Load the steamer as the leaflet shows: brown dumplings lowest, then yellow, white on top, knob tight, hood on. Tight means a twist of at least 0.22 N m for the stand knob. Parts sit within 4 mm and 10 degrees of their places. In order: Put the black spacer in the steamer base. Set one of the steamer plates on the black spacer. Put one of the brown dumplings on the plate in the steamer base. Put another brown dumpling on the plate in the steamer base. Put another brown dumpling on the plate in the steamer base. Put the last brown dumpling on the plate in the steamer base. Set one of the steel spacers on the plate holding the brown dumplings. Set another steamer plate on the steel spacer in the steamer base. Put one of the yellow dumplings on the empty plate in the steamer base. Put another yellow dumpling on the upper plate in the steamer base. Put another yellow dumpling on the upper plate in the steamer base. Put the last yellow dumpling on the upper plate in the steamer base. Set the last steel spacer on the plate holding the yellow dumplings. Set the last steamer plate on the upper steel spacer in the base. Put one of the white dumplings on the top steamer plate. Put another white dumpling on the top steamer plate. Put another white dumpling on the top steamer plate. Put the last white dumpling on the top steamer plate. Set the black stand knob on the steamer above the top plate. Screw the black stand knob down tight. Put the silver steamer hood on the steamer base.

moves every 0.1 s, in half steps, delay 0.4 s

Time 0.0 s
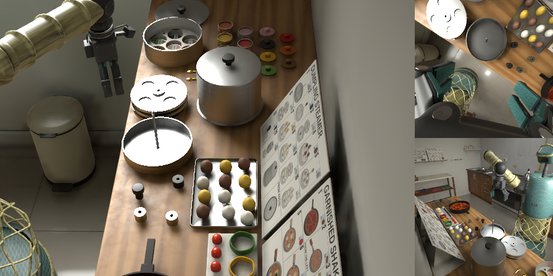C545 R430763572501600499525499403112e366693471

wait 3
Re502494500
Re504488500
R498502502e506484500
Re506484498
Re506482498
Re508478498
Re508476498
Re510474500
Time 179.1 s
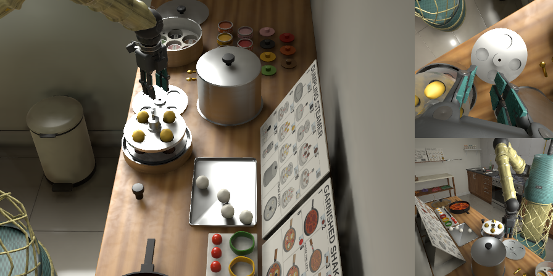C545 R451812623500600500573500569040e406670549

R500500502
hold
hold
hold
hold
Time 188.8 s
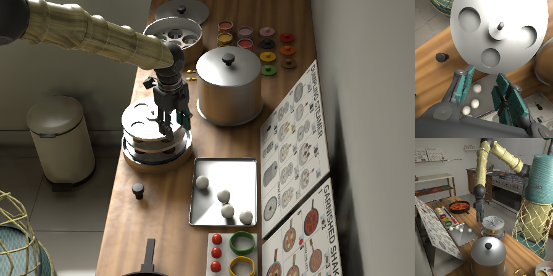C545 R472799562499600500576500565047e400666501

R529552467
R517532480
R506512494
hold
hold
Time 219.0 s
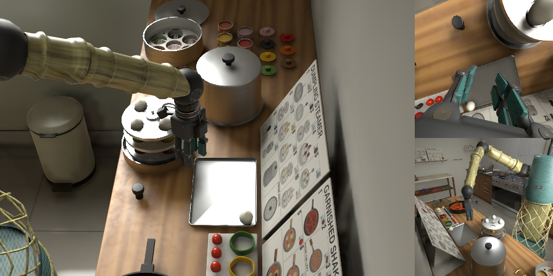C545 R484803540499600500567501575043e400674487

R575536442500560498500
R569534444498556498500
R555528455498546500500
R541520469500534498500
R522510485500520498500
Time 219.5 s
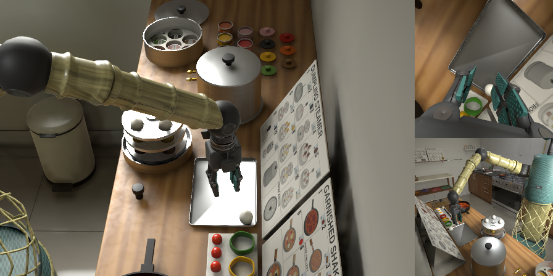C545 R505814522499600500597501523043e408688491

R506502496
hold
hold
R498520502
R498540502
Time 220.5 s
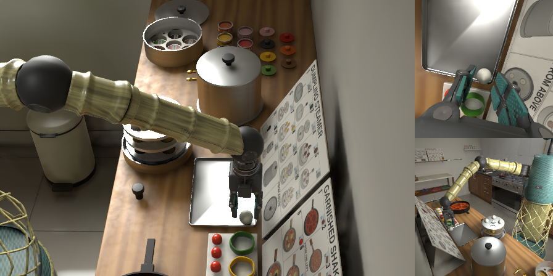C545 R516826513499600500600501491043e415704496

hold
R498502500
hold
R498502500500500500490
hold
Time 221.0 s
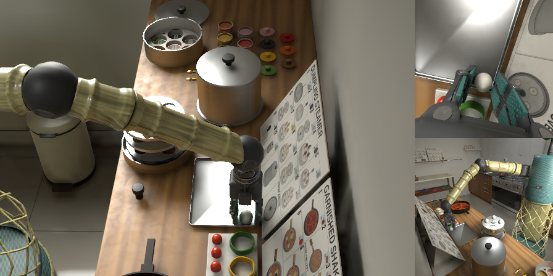C545 R516832513500600500600500491043e416709498

hold
hold
hold
hold
hold
hold
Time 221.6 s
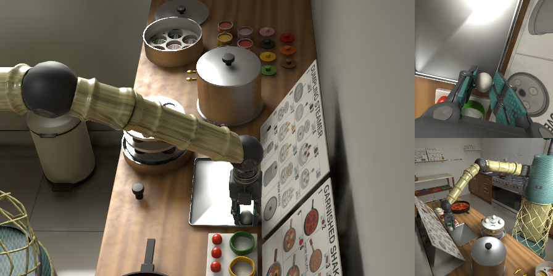C545 R516832513500600500600500490034e416708498

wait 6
R500500500
R500484500
R498464500
R498444502500500500497
R498438502500500500496e488464488
R500462502500500500490e492480492
R500488500e498496496
R500500500500500500505
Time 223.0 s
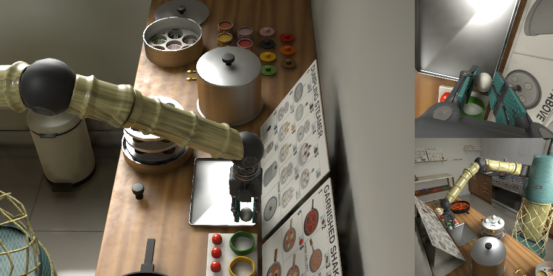C545 R516827513500600500600500491034e415706497

R500500502500500500505
hold
hold
hold
hold
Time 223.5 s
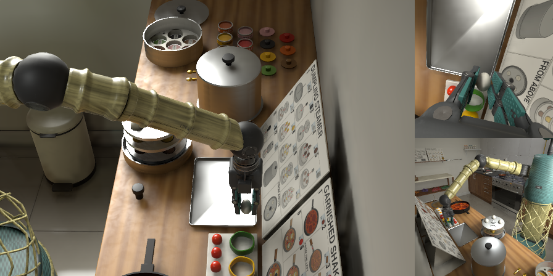C545 R516820513500600500600500490034e414701495

hold
R496500492504496500513
R492502482508492500500
R487504474512490500500
R487506470516488498500
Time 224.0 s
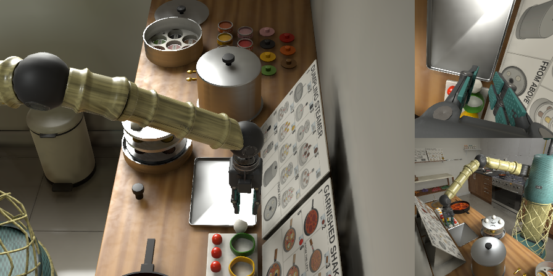C545 R516820513500600500600500491033e414701495

R489504472516488498500
R489506474514490500500
R492512482510492502500
R494520488506494500500
R498524498
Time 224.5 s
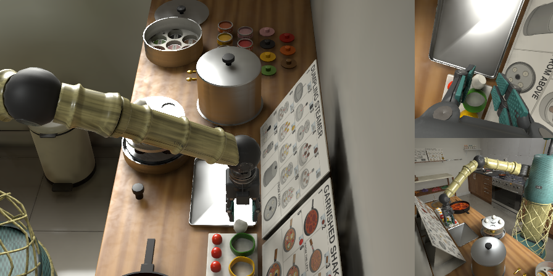C545 R514822507500599510600500499046e411703486

R498526500
R498526502
R498522502
R498512500
hold
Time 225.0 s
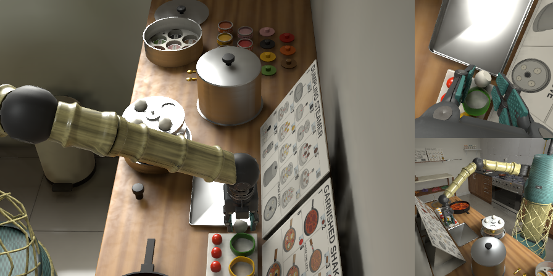C545 R513827503500599517600500505046e409708479

R500498502
hold
hold
hold
R498498500500500500488
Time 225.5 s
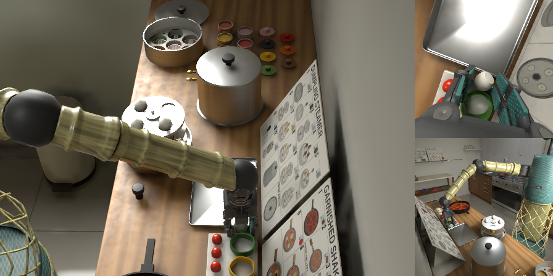C545 R512831503500599517600500505046e410711480

hold
hold
hold
hold
hold
hold
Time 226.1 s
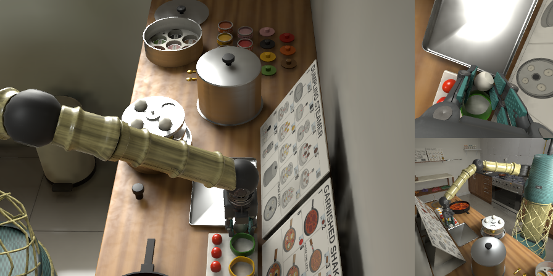C545 R512831503499599517600500505036e410711480

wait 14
R500496502
R500490502
R500482502
R498476500
R498474500
R498474502
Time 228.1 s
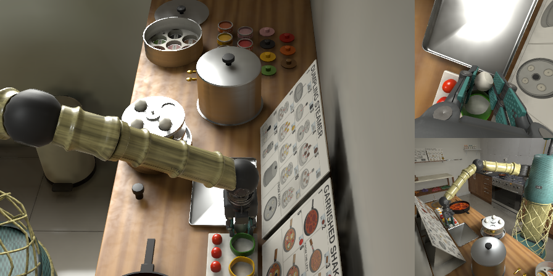C545 R512831503499599517600500505035e410711480

R498476502
hold
R500494500
hold
hold
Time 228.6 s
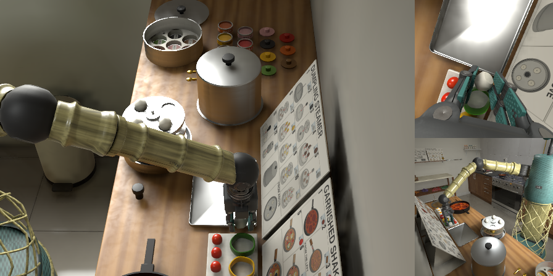C545 R512825503500599517600499505035e409707479

R494498512494504500500
R489498522488508500500
R487498528484508500500
R485500530482510500500
R485500530480512501500
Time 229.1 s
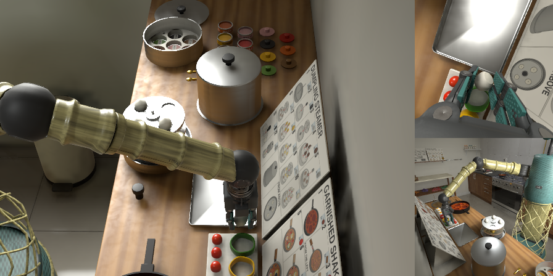C545 R512823503499599517600500505035e409707479

R485500528480510503500
R485498528480510503500e511476554
R485500530480510503500e509478558
R485500530482510502500
R485500530482510502500
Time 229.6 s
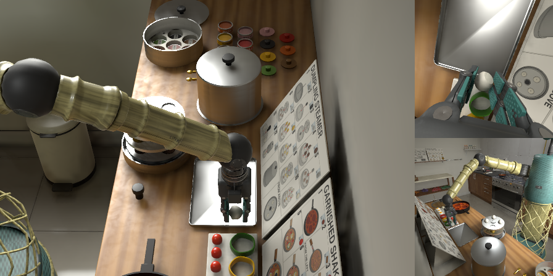C545 R509824511500600500600500495035e412696493

R485500530480510503500
R485500528480510505500
R485498530480512505500
R487500530482510504500
R487502526482508504500
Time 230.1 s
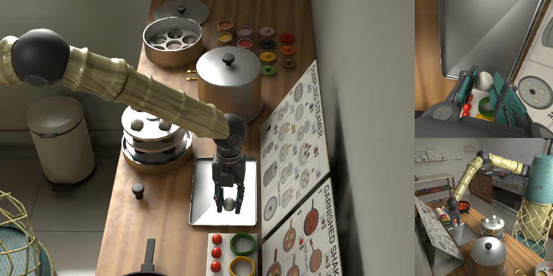C545 R505824518498599485599500486035e414692506

R487506524484508502500
R492514516490506502500
R496522508
R498526502
R498524500500500500500
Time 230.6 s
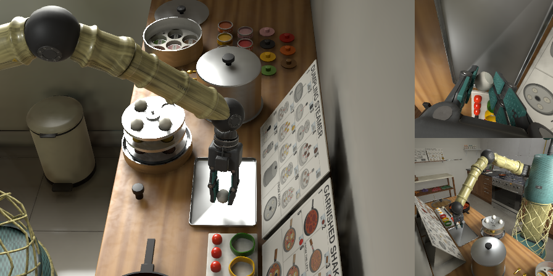C545 R501824526492594468597500476035e416691524

R498512500
R500502502
hold
hold
R498500500500500500511
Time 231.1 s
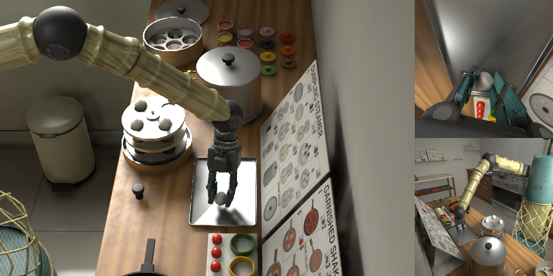C545 R500830528490593464596500474035e418696530

hold
hold
hold
hold
hold
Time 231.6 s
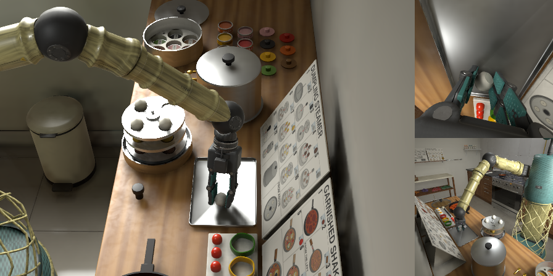C545 R500831528490593464596500474035e418697530

hold
hold
R500494500
R500480500
R500464502
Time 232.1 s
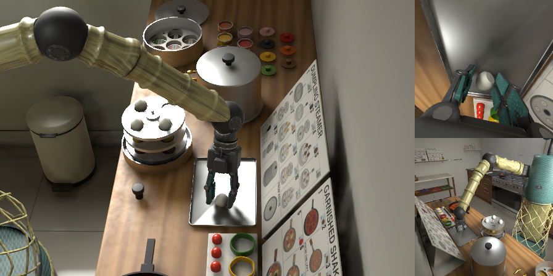C545 R500831528490593464596500474046e418697530

R498462502502504500500
R496472500506506498500
R498488498512510496500
R498496498516514496500
R496500496518516494500
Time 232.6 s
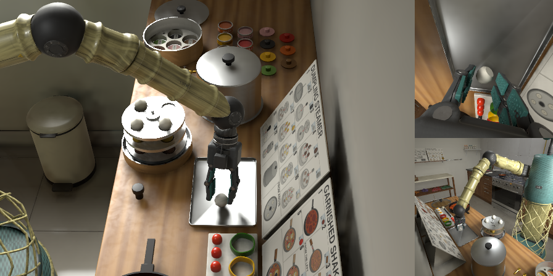C545 R500825528490593464596500473046e417694529

R496498498520516491500
R496496496520516491500
R496496496518516492500
R496500498518516492500
R496498498520518491500e487494442
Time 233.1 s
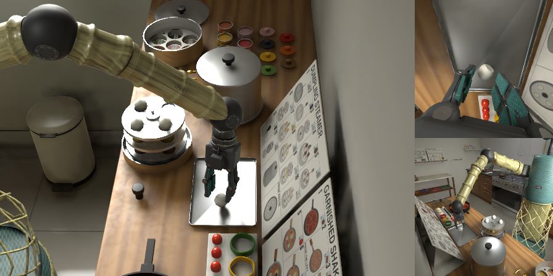C545 R499823527492598480592500461046e415688518

R496496496518518490500
R496498496518516488500
R496498498518516488500
R496496498518516488500
R496498496516516488500
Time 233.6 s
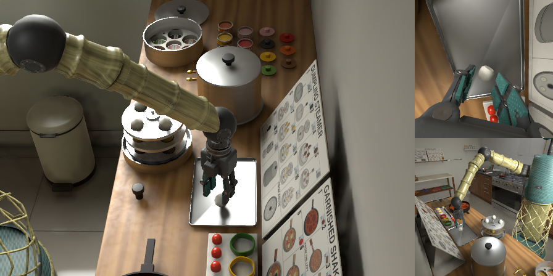C545 R499823526498600496585500448046e412686507

R496498496516516488500
R498496498514514490500
R498498498510512492500
R498498500506506494500
hold
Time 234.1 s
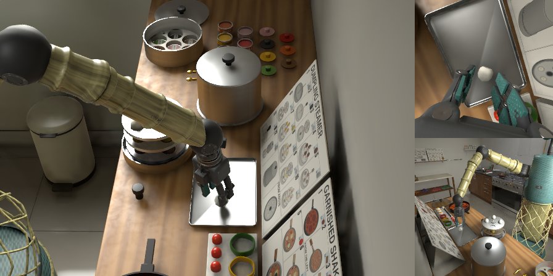C545 R498823525510599512576500435046e408684495

hold
hold
R500512498500496500500
R498526494500492500500
R498530494
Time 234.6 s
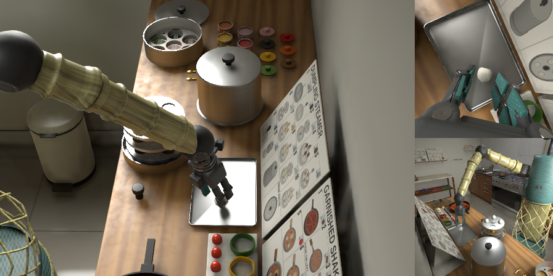C545 R498822525517597517571500430046e405683488

R500528498500498500500
R500524502
R498520502
R498512502
hold
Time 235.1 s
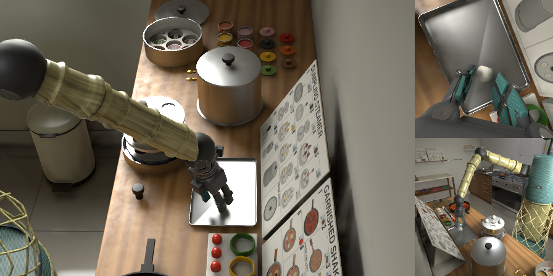C545 R498828524516597518574500433046e406686487

hold
hold
R500498500500500500489
R500498500
hold
hold
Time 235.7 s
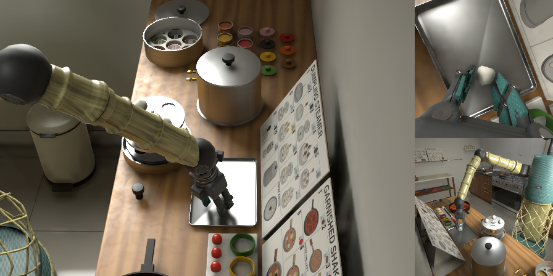C545 R497832524516597518574500433046e408690487

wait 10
R498496502
R498482502
R500464500
R500448500
R498448502
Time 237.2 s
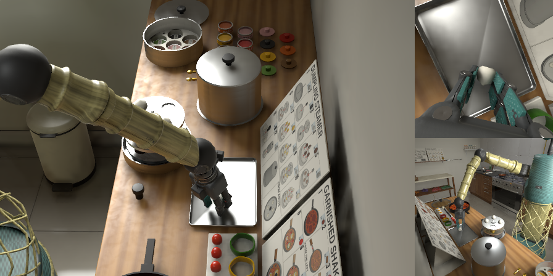C545 R498831524516597518574500433035e407690487

R498466502
hold
hold
hold
hold
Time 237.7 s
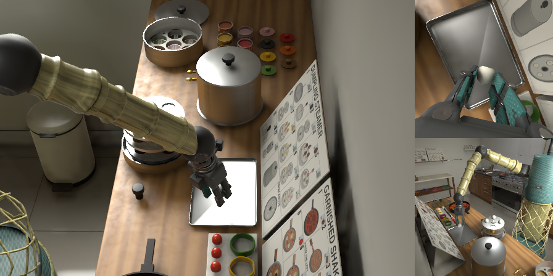C545 R497821524516597518574500433035e405683487

hold
R498496502492496506500
R498496500484494512500
R498496504478492517500
R496496504475492521500
